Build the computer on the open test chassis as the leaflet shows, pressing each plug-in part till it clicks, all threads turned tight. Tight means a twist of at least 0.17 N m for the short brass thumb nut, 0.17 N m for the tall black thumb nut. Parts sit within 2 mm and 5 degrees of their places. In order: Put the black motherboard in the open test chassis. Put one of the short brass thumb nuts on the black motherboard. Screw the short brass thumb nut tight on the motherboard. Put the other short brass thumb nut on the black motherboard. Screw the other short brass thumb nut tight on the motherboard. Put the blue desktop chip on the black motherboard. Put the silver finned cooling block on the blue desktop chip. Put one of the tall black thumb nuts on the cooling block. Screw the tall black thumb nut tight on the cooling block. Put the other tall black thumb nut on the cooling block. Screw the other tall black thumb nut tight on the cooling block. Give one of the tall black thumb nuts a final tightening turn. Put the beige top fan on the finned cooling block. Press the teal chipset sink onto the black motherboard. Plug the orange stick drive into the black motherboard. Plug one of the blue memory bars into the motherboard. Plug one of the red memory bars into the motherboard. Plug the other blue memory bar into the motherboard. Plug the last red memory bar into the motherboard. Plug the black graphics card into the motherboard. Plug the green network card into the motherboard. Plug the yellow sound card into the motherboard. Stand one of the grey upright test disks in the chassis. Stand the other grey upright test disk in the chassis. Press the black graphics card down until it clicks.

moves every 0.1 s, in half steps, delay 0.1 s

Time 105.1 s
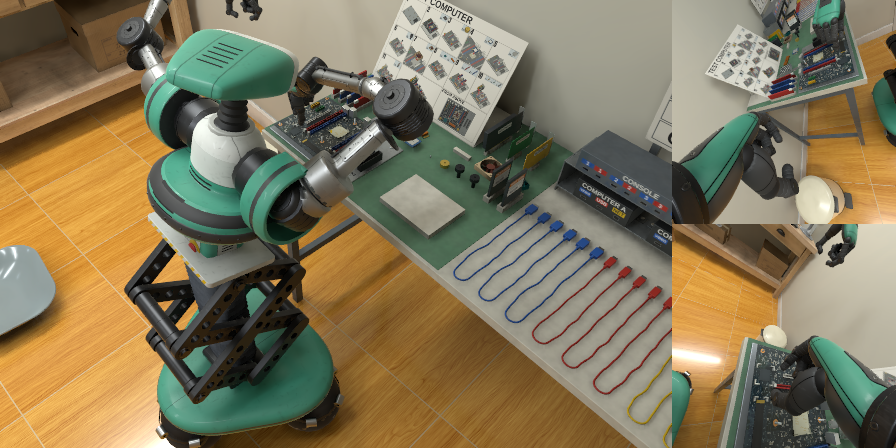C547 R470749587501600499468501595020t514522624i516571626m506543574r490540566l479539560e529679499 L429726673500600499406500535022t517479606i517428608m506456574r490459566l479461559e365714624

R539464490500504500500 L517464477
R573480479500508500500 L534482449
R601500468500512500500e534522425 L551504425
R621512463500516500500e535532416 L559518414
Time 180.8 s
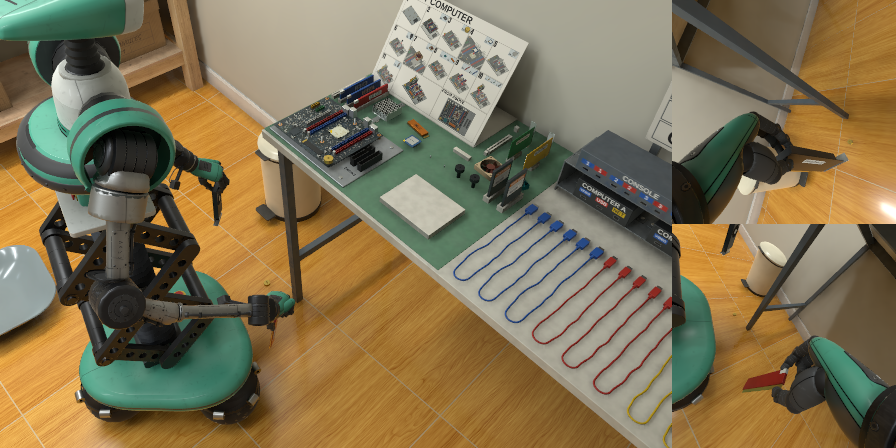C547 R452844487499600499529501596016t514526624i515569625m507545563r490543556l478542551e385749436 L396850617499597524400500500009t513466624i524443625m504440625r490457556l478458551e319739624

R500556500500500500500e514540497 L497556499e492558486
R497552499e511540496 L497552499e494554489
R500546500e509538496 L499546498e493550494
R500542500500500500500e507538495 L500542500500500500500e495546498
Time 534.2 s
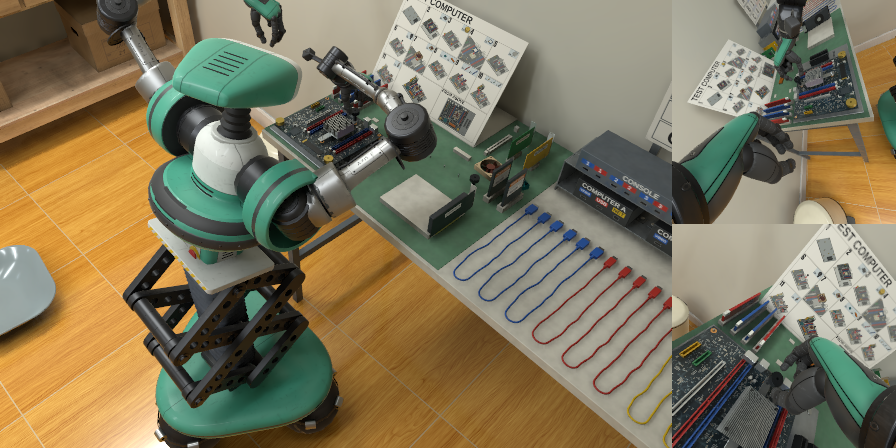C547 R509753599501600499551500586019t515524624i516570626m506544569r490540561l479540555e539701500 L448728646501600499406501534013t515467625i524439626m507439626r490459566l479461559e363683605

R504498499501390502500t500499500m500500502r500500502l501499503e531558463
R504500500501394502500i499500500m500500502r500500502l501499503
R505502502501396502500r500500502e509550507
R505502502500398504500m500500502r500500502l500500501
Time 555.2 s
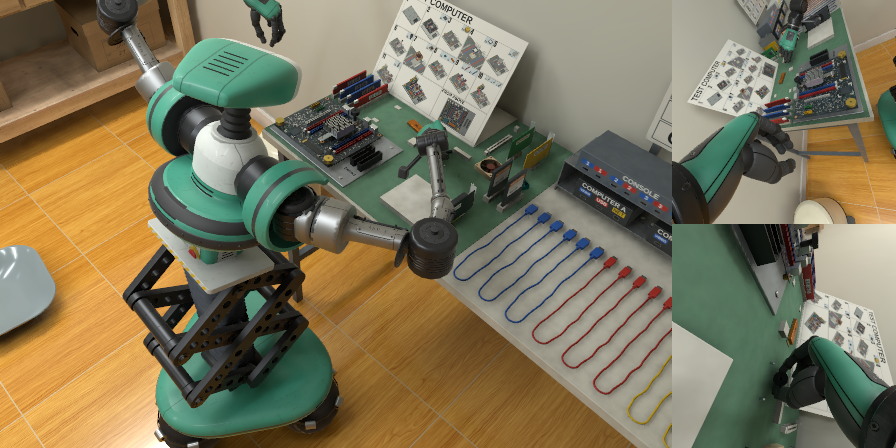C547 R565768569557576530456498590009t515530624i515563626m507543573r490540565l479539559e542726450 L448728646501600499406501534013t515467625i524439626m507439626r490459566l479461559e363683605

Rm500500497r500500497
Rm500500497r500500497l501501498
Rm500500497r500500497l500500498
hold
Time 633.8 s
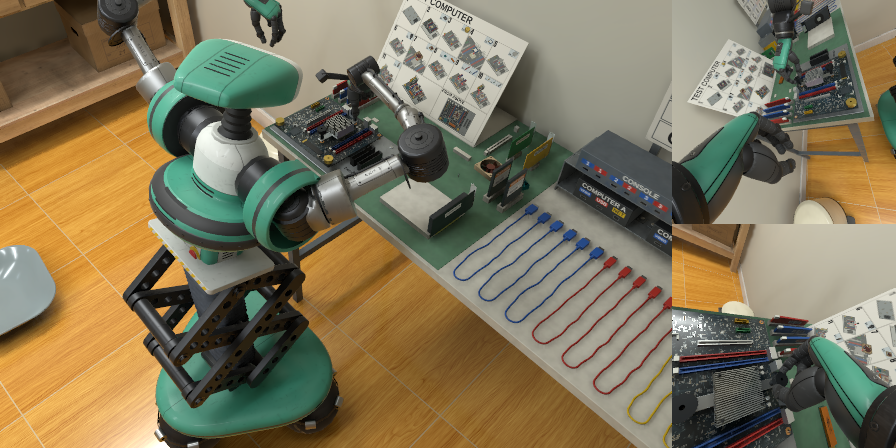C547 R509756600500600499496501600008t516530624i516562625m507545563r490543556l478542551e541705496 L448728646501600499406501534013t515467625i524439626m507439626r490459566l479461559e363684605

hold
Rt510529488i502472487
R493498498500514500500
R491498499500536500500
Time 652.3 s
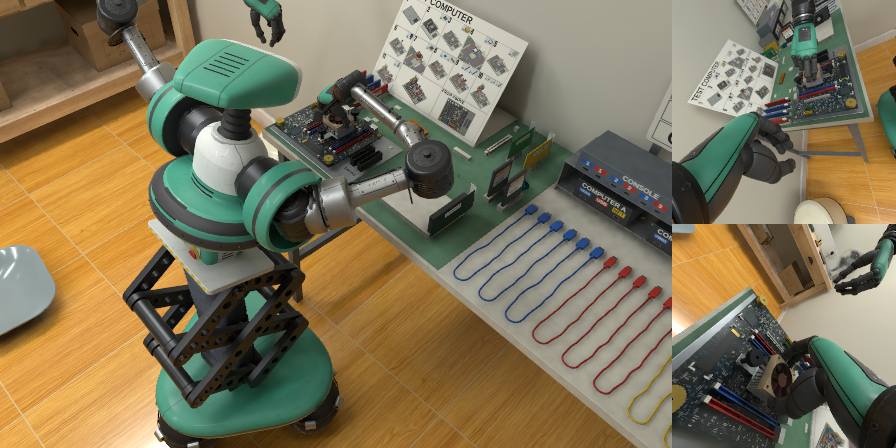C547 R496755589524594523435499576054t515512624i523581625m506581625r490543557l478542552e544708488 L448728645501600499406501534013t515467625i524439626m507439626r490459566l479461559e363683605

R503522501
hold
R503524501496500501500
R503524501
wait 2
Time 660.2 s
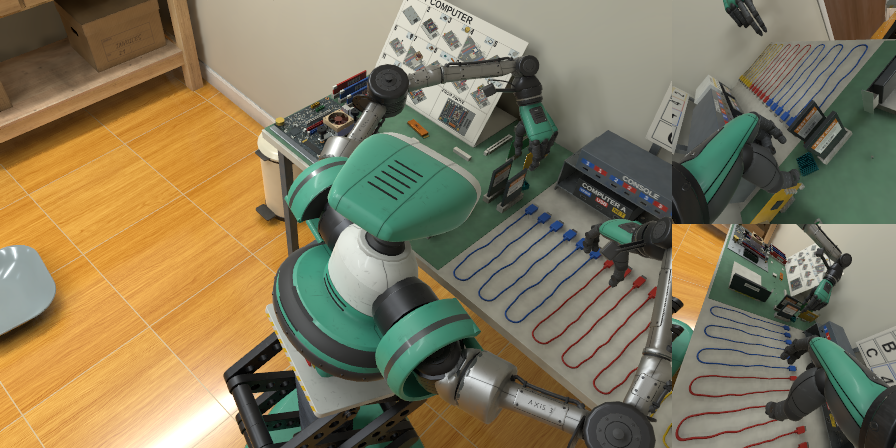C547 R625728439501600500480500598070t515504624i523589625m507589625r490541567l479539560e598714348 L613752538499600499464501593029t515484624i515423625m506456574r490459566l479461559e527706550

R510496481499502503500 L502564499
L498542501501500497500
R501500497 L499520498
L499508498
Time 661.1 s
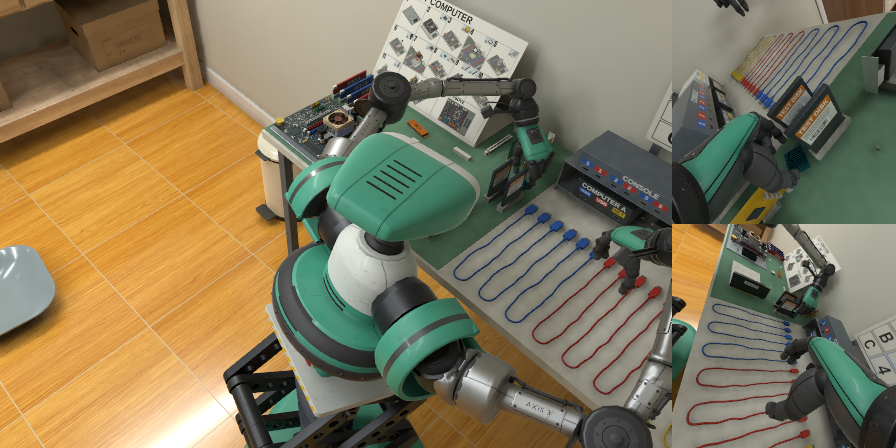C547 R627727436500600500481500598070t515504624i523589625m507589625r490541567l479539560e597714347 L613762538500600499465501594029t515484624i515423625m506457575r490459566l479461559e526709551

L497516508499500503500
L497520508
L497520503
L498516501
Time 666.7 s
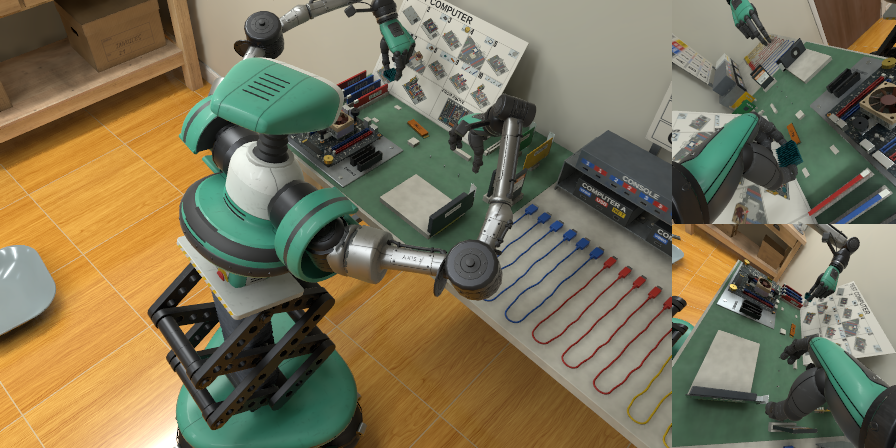C547 R564727525500600499461501592070t515504624i523589625m507589625r490541567l479539560e553714435 L528737623500600498446501584018t515476624i515431625m506455563r490458556l478458551e442703615

B491541515
B492534512
B493527510
B495519507
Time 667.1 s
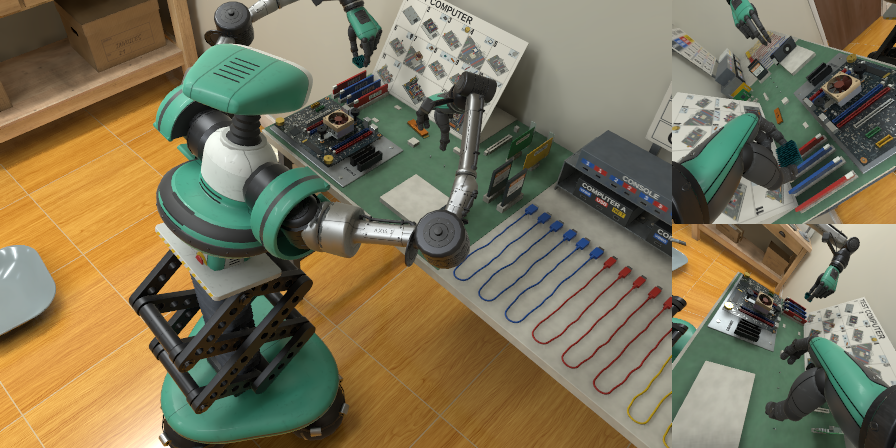C547 R550727541500600499457501590070t515504624i523589625m507589625r490541567l479539560e543714449 L510737637500600498442501582018t515476624i515431625m506455563r490458556l478458551e425703624

L503498497 B498511504
hold
hold
hold
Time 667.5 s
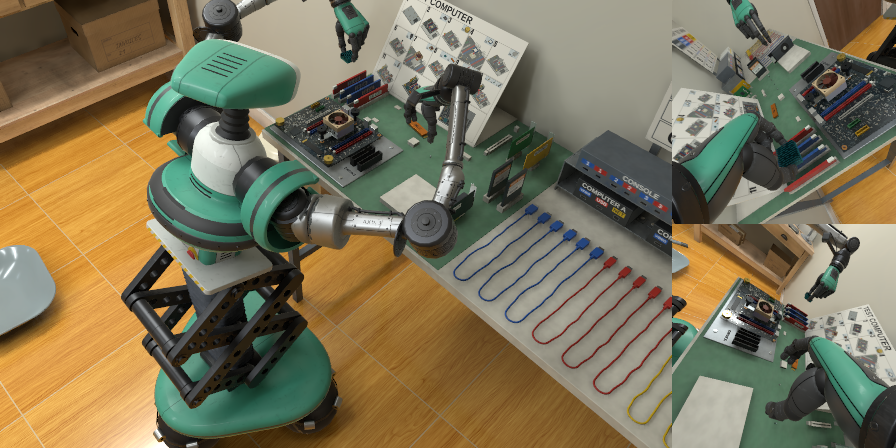C547 R546727545500600499456501590070t515504624i523589625m507589625r490541567l479539560e541714451 L506737641500600498442501581018t515476624i515431625m506455563r490458556l478458551e422703626

hold
hold
hold
hold
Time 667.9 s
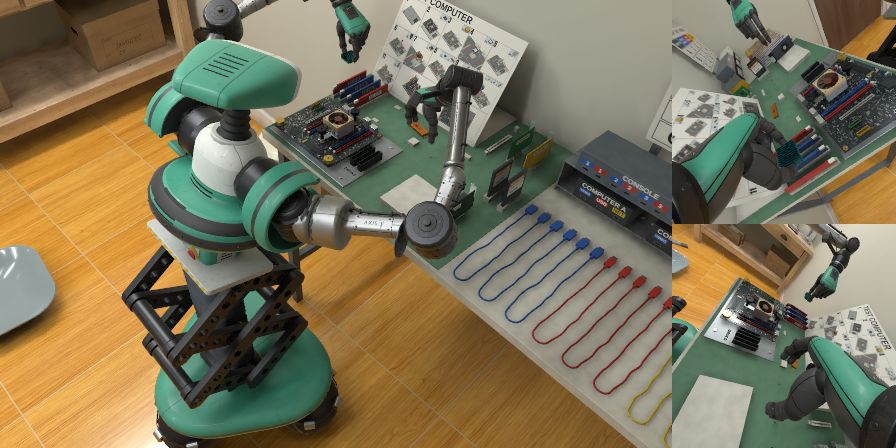C547 R546727545500600499456501590070t515504624i523589625m507589625r490541567l479539560e541714451 L506737641500600499442501581018t515476624i515431625m506455563r490458556l478458551e422703626

hold
hold
hold
L500490500
L497480499
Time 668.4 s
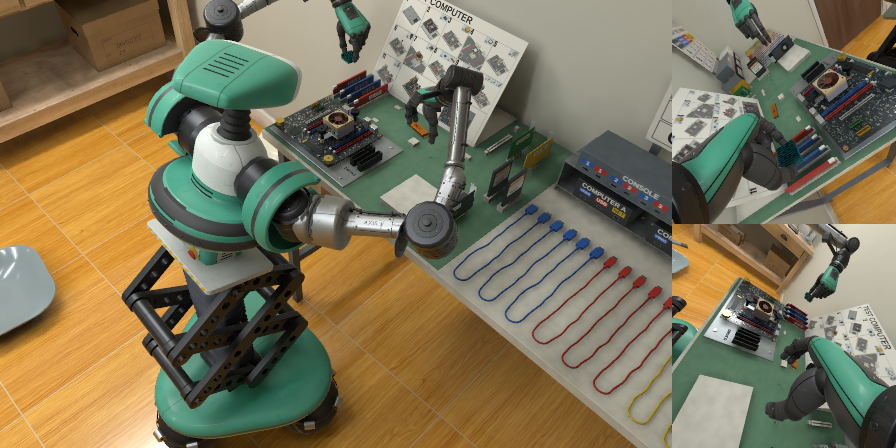C547 R546727544500600499456501590070t515504624i523589625m507589625r490541567l479539560e541714451 L506737640500600499442501581018t515476624i515431625m506455563r490458556l478458551e423703626

L491470486
L479470472500498500500
L461490448500496500500
L443516429500496500500
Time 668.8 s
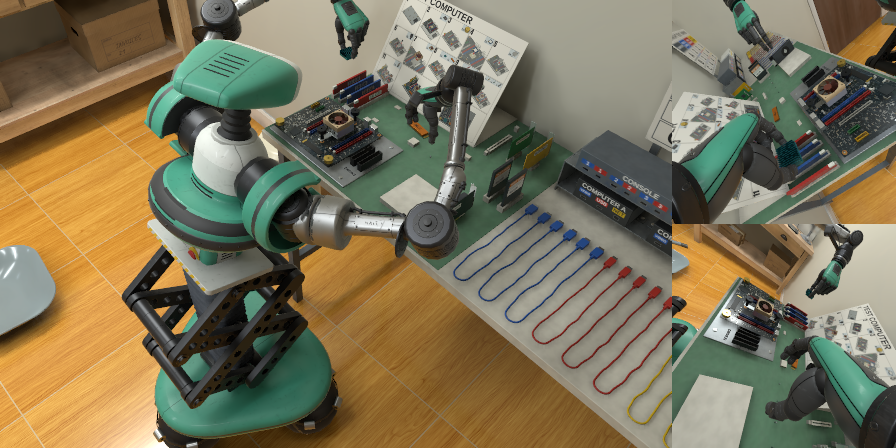C547 R547727544500600499456501590070t515504624i523589625m507589625r490541567l479539560e541714451 L503732637500600499441501581018t515476624i515431625m506455563r490458556l478458551e415700627

L434534416499496498500
L433536412499496498500
L432538410499496498500
L432538410498496501500
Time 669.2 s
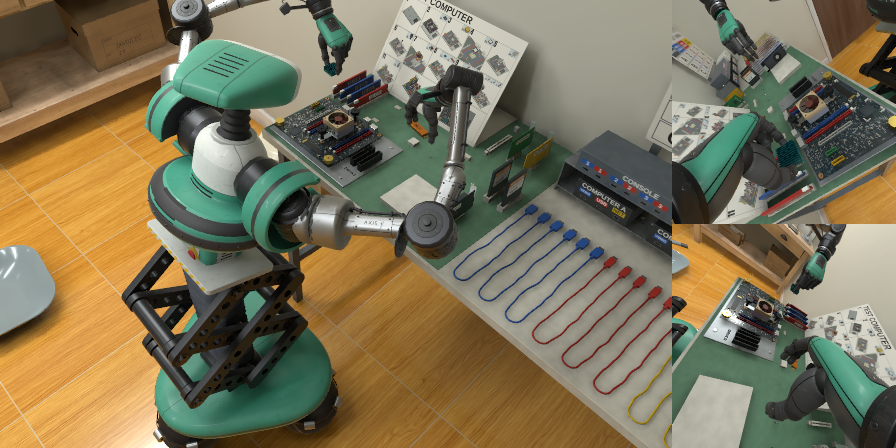C547 R546727544500600499456501590070t515504624i523589625m507589625r490541567l479539560e541714451 L490739620500600499439501579018t515476624i515431625m506455563r490458556l478458551e394703629

L432538410498494501500
L433538412
L433536414499496498500
L438536421498496501500
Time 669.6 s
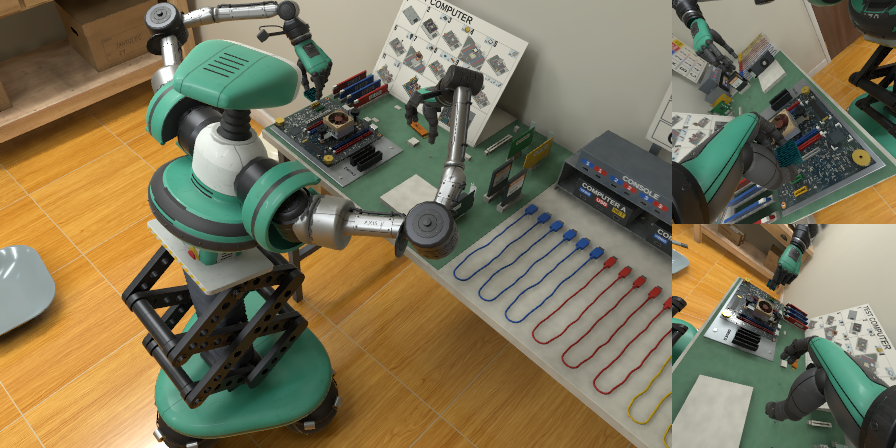C547 R546727544500600499456501590070t515504624i523589625m507589625r490541567l479539560e541714451 L476747601500600499436501577018t515476624i515431625m506455563r490458556l478458551e378709627

L453538439498496501500
L470542460
L485536482
L493526494
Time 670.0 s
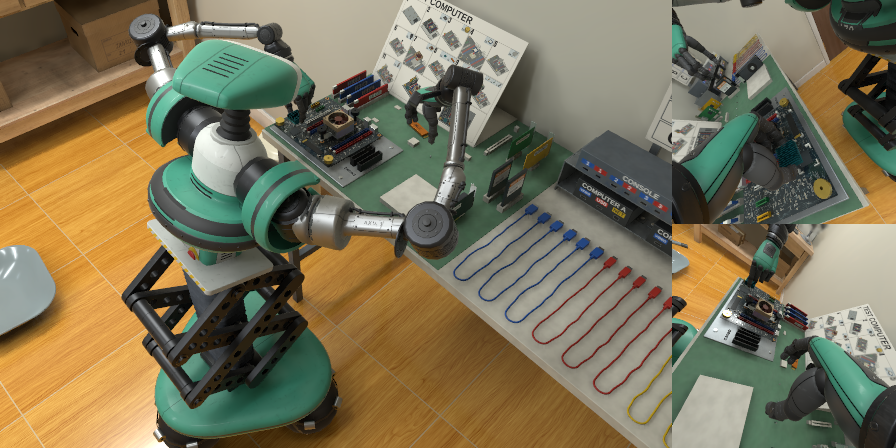C547 R546727544500600499456501590070t515504624i523589625m507589625r490541567l479539560e541714451 L467756590500600499434501575018t515476624i515431625m506455563r490458556l478458551e371714626

L499514498
L500504500
hold
hold
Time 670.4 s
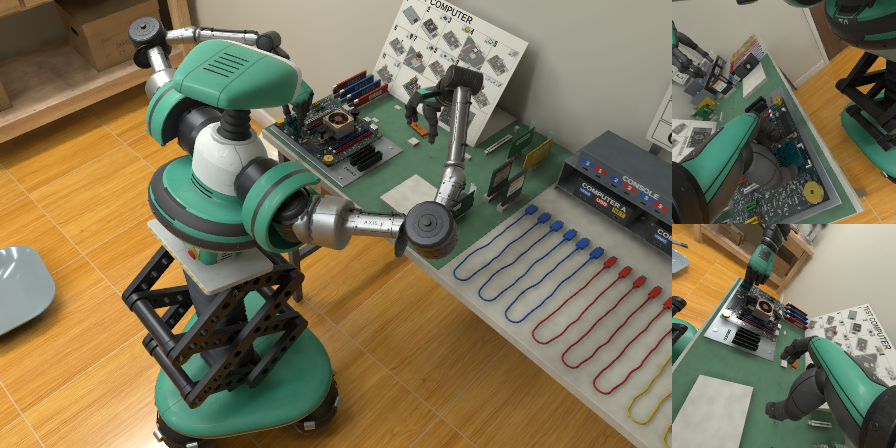C547 R546727544500600499456501590070t515504624i523589625m507589625r490541567l479539560e541714451 L467757590500600498434501575018t515476624i515431625m506455563r490458556l478458551e371715626

hold
L498502501500498500500
L498508501498496501500
L496512501497494503500
L496514501
L498514501
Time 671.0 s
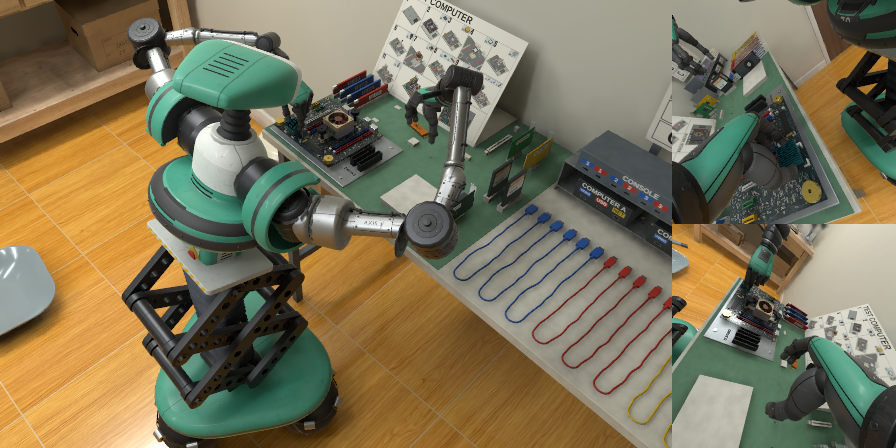C547 R546727544500600499456501590070t515504624i523589625m507589625r490541567l479539560e541714451 L466760590499600497432501573018t515476624i515431625m506455563r490458556l478458551e370716625

L500512500
L500508500
L500506500
hold
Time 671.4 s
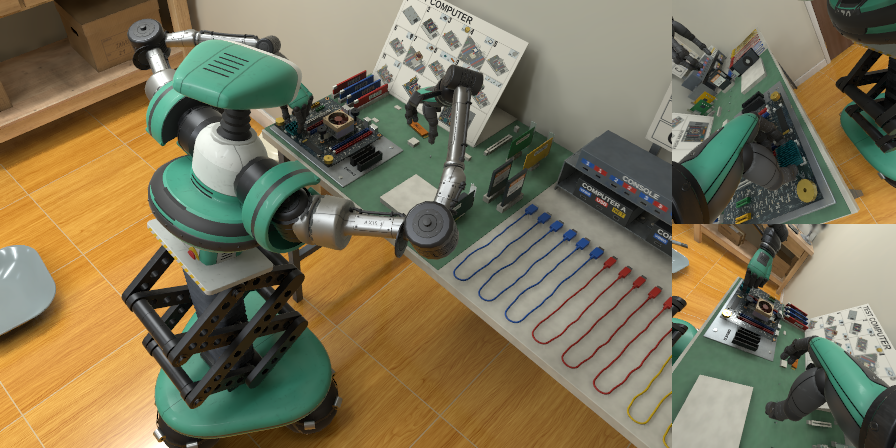C547 R546727544500600499456501590070t515504624i523589625m507589625r490541567l479539560e541714451 L466762590499600497432502573018t515476624i515431626m506455563r490458556l478458551e370716626

L500504500
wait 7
L499502498
L501502497
L502502499
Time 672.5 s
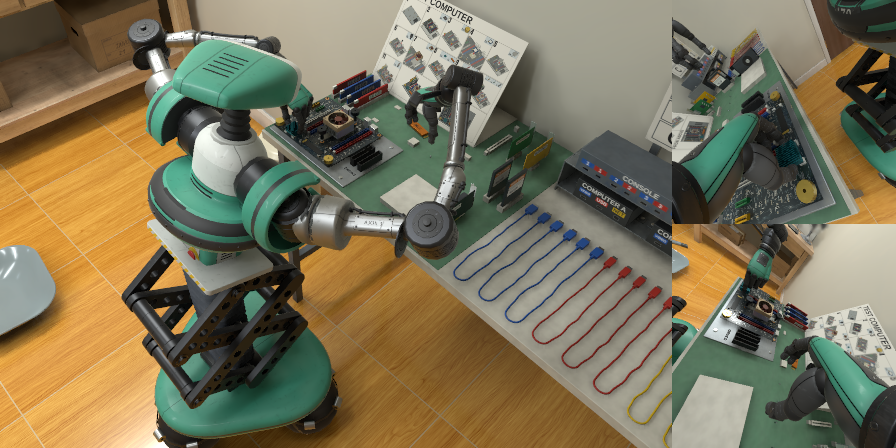C547 R546727544500600499456501590070t515504624i523589625m507589625r490541567l479539560e541714451 L466762590499600497432501573018t516476624i515431626m506455563r490458556l478458551e370716626

L501502502
hold
L499504503
L497502503
hold
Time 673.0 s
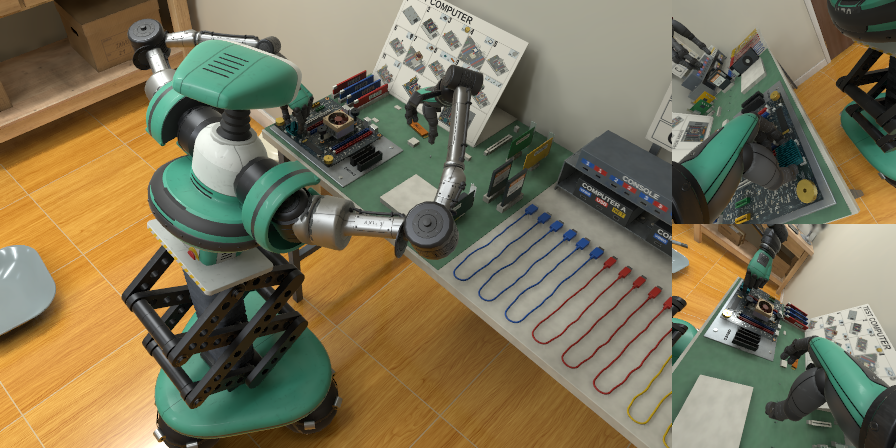C547 R546727544500600499456501590070t515504624i523589625m507589625r490541567l479539560e541714451 L466762590499600497432502573018t516476624i515430626m506455563r490458556l478458551e370716626

L496502501
L496502500
L497504499
L499502498
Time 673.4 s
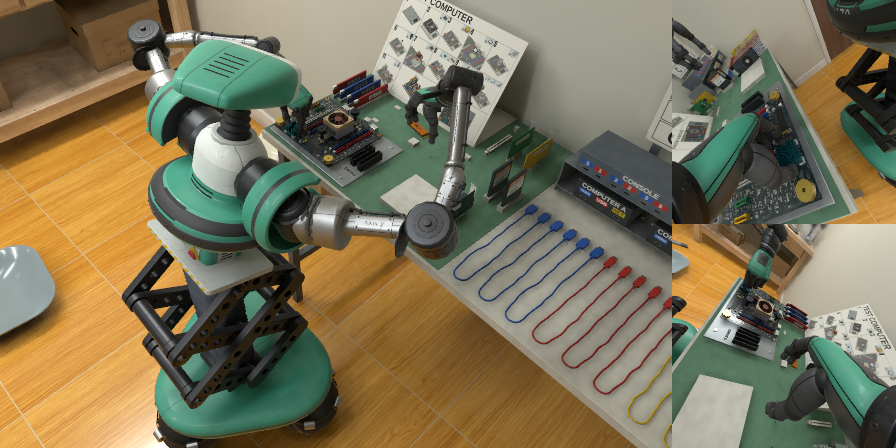C547 R546727544500600499456501590070t515504624i523589625m507589625r490541567l479539560e541714451 L466762590499600497432502573018t515476624i515430626m506455563r490458556l478458551e370717625

L499502498
L501502497
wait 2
L500504500
L498504501
L498502501
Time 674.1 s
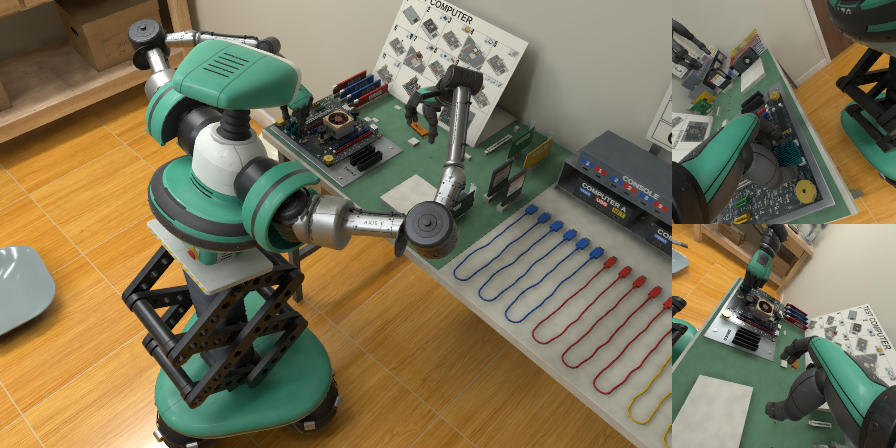C547 R546727544500600499456501590070t515504624i523589625m507589625r490541567l479539560e541714451 L466762590499600497432502573018t516476624i515430626m506455563r490458556l478458551e370716626

hold
hold
L500504500
L503502497
L503502497
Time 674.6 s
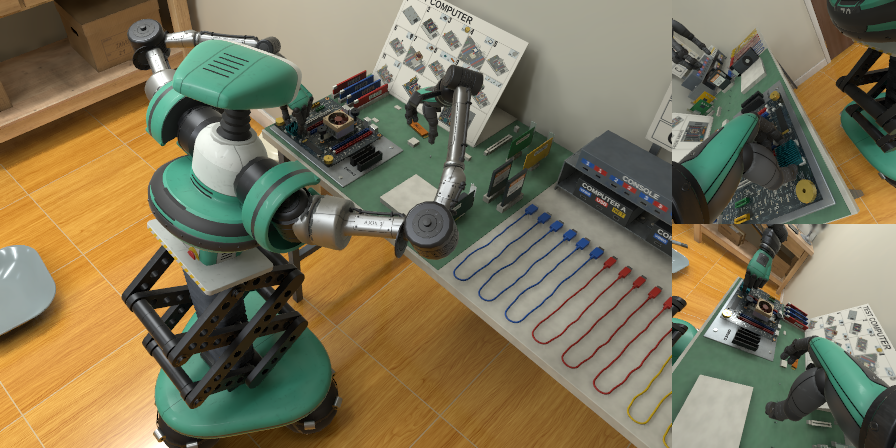C547 R546727544500600499456501590070t515504624i523589625m507589625r490541567l479539560e541714451 L466762590499600497432501573018t516477624i515431626m506455563r490458556l478458551e370716626

L504502499
L503504501
L503502503
L501502504
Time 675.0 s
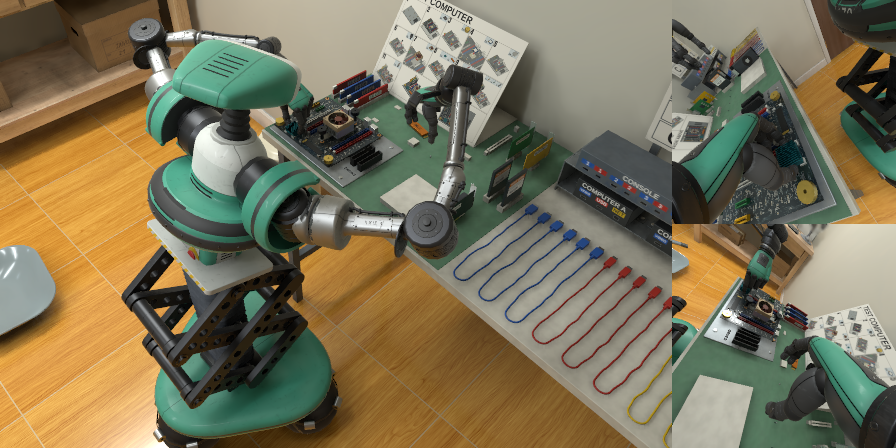C547 R546727544500600499456501590070t515504624i523589625m507589625r490541567l479539560e541714451 L467762590499600497432501573018t516477624i516431625m506455563r490458556l478458551e371716626

L500502504
L498504505
L498502505
L495502504t498486497r500499499
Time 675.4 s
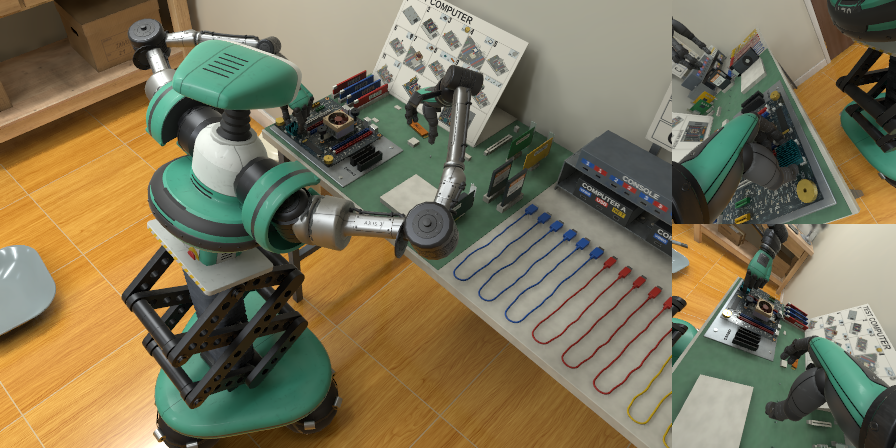C547 R546727544500600499456501590070t515504624i523589625m507589625r490541567l479539560e541714451 L466762590499600497432502573018t516476624i516430626m506455563r490458556l478458551e370716626

hold
L494504502
L496502500
L496502500
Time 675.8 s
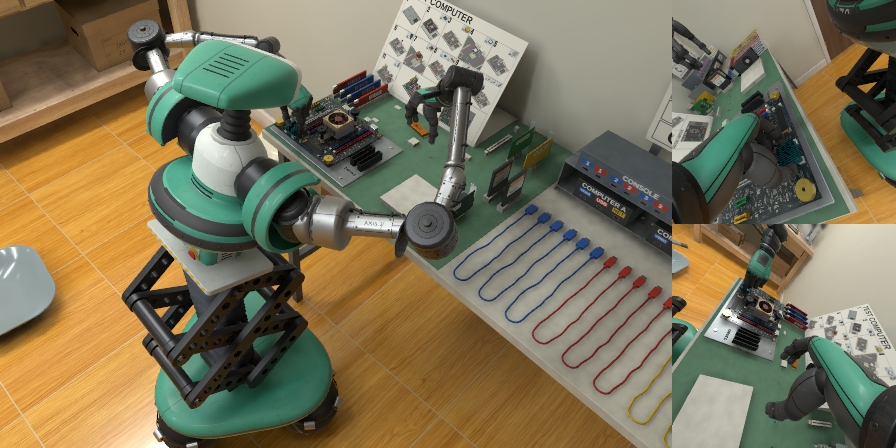C547 R547727544500600499456501590070t515504624i523589625m507589625r490541567l479539560e541714451 L466762590499600497432502573017t515475624i515429626m506455563r490457556l478458551e370717625

L497504497
hold
L499502496
L500502496
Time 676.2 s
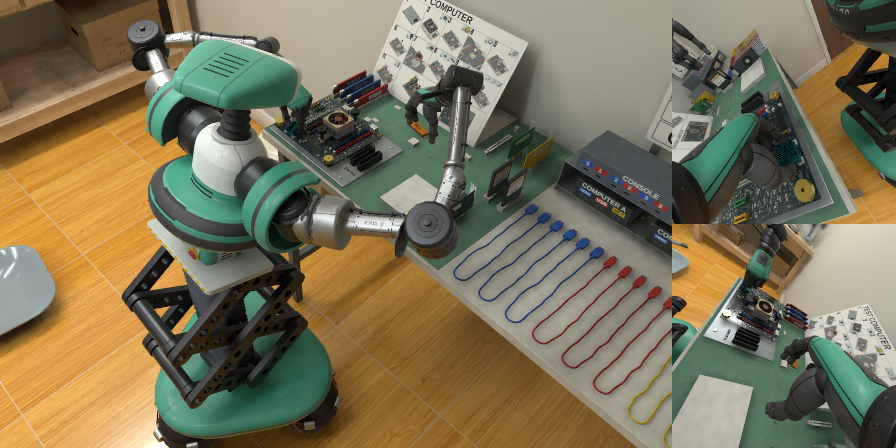C547 R546727544500600499456501590070t515504624i523589625m507589625r490541567l479539560e541714451 L466762590499600497432502573018t514475624i515429626m506455563r490457556l478458551e370717625

L502502495t501488497i502517495
L503502497
L504502499
Lt501485497i502514497
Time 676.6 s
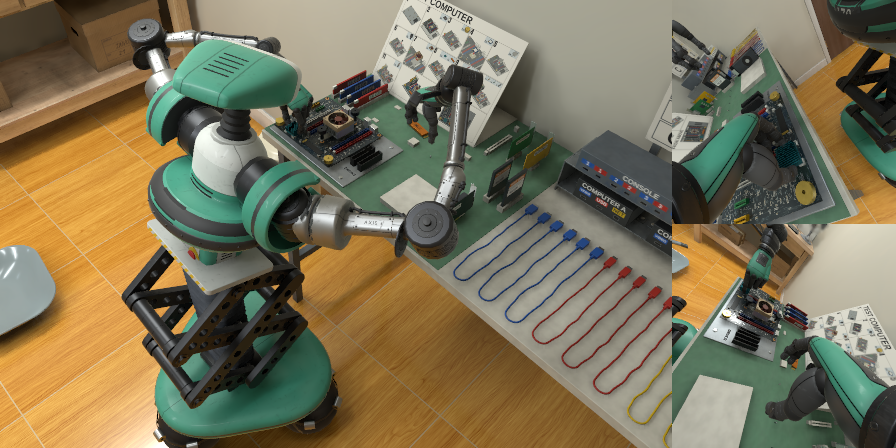C547 R546727544500600499456501590070t515504624i523589625m507589625r490541567l479539560e541714451 L466762590499600497432501573019t515478624i515432625m506455563r490457556l478458551e371716626

L499502503
L497502503
hold
hold
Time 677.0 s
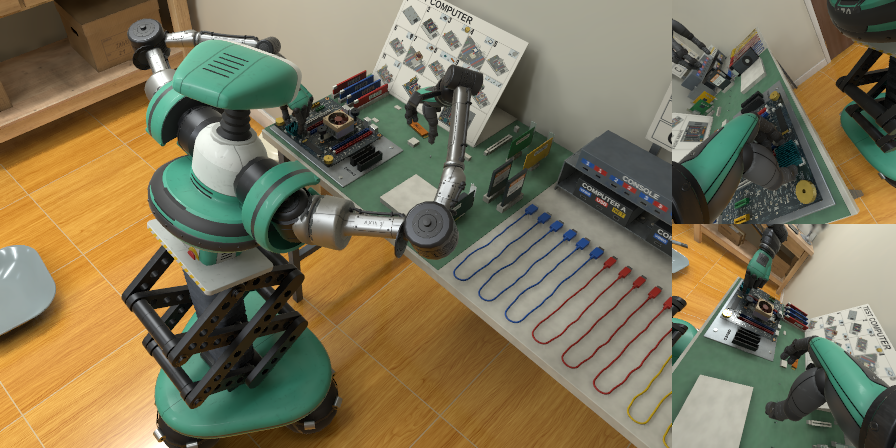C547 R546727544500600499456501590070t515504624i523589625m507589625r490541567l479539560e541714451 L466762590499600497432501573018t515477624i514431625m506455563r490457556l478458551e370716625

hold
L499506503t501477493i504523492m500500501r500500501
L499510503t503466487i506533486
L499514503i506534485
L500514500
L500514500t502467488m500500499r500500499
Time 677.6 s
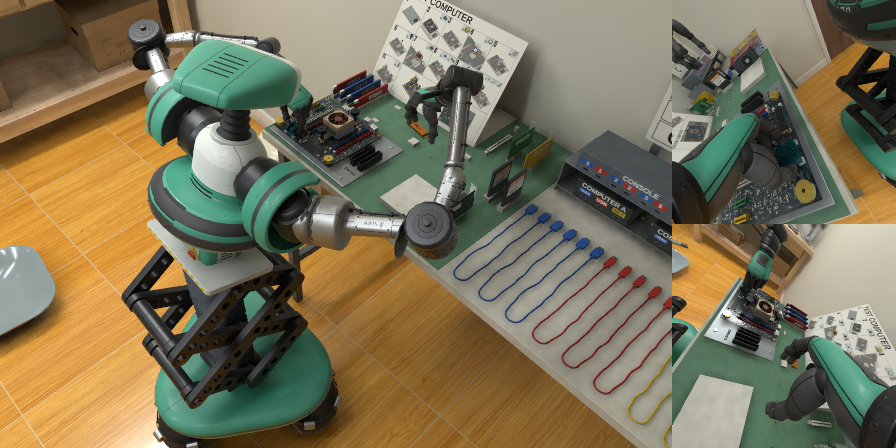C547 R546727544500600499456501590070t515504624i523589625m507589625r490541567l479539560e541714451 L466763590500600497432502573017t516475624i516431625m506455564r490457557l478458551e370716625

L498514501
L498516501
hold
Lt503466487i504533486
L498516501
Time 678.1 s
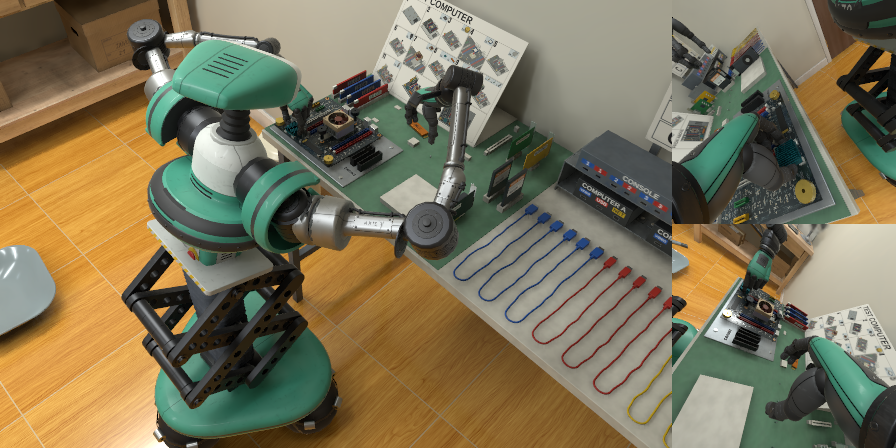C547 R546727544500600499456501590070t515504624i523589625m507589625r490541567l479539560e541714451 L466763590500600497432502573017t516476624i515432625m506455563r490457556l478458551e370716626

hold
L498516501498500501500
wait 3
L498518501
L498520501
hold
hold
L498520501
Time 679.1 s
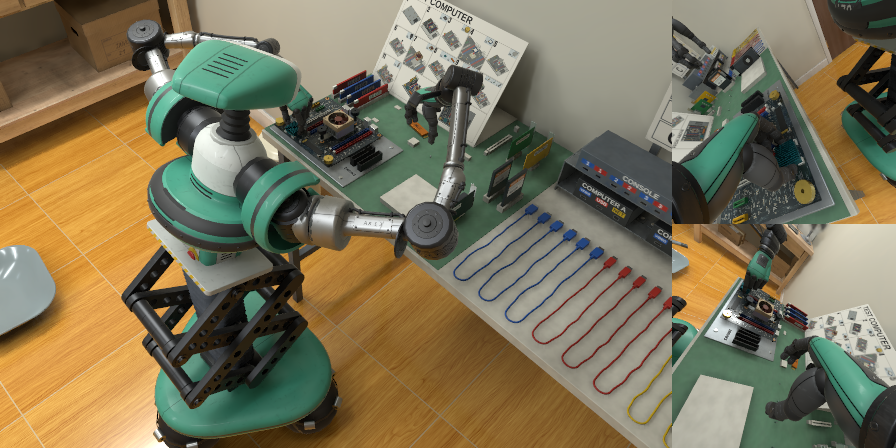C547 R546727544500600499456501590070t515504624i523589625m507589625r490541567l479539560e541714451 L466763590500600497432502573017t515476624i515432625m506455563r490457556l478458551e370717625

hold
L498522501
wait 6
L498524501
hold
hold
hold
hold
L498526501
hold
L498524501
hold
hold
L498522501t502471491i504528490
L499518503t502475493i503524492
L499512503t502478495i504522494
L501508502t502481495i504520494
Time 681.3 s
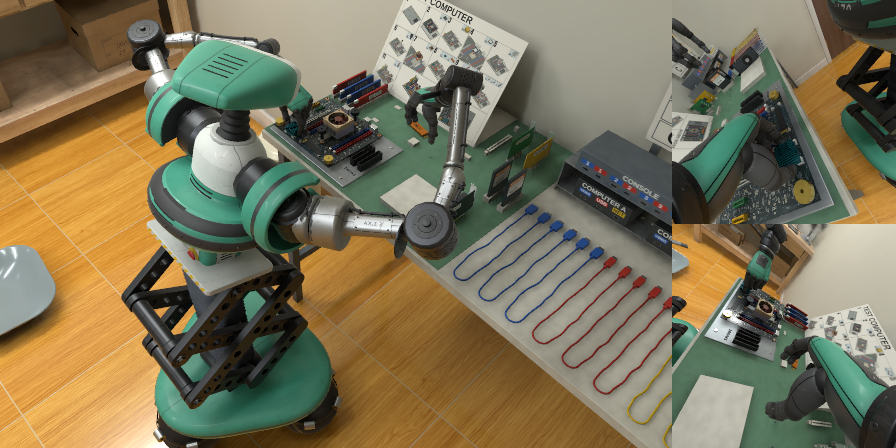C547 R546727544500600499456501590070t515504624i523589625m507589625r490541567l479539560e541714451 L466763590500600497432502573017t515476624i515431625m506455563r490457556l478458551e370717625

L501502502t502482496i503518495
L498496501t501483496i502517496
L498490501t501484496
L500486500i502516496
